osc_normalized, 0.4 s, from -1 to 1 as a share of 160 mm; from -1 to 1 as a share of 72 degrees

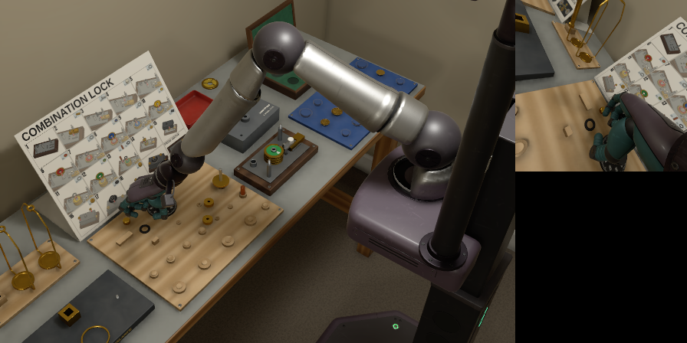R 606 291 32, 0 0 -100, 87 50 0, 21, tips 17 22 106, 17 72 108, 6 43 74, -10 40 66, -21 39 59. Base. Camera -231 985 1272, 41 -57 -71, -81 -59 0

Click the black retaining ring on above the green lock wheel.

[0.005, 0.038, -0.150, 0.000, 0.000, 0.000, 0.56, 0.000, 0.000, 0.000, 0.000, 0.000, 0.000, 0.000, 0.000, 0.000, 0.000, 0.000, 0.000, 0.000, 0.000, 0.000, 0.000, 0.000, 0.000]
